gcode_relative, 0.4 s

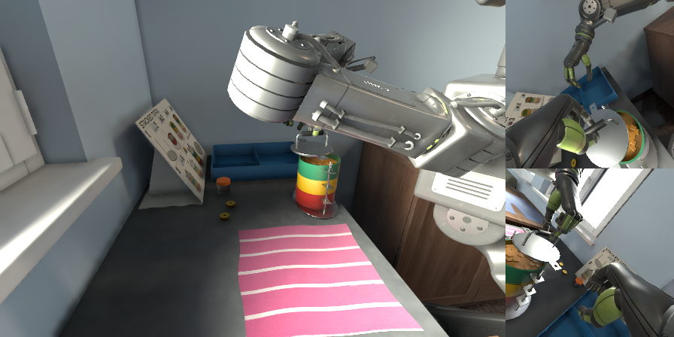R 518 39 203, 4 42 -91, 9 90 42, 34, tips 15 22 125, 21 72 125, 4 72 125, -12 72 122, -28 74 109. L 370 141 229, -1 0 -100, -87 49 1, 3, tips 16 -33 124, 17 -58 125, 6 -45 62, -10 -42 56, -22 -42 51. Base. Camera -31 707 420, 69 -59 -41, -65 -76 -1

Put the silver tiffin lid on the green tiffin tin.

T2 G91 G1 X-10.7 Y-12.2 Z-3.9 A0.3 B-0.5 C-0.4 S0.0
T2 M100 (thumb) 1.6 -0.1 0.3
T2 M100 (ring) -0.9 -0.8 -0.9
